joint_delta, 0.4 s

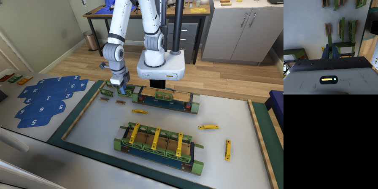R joints 17 14 124 0 42 80, 450 -121 114, 0 0 -100, -99 12 0, 9. Torso joints 378. Camera 926 112 599, -67 -19 -72, -18 98 -10

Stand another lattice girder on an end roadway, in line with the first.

R390451533506515610491
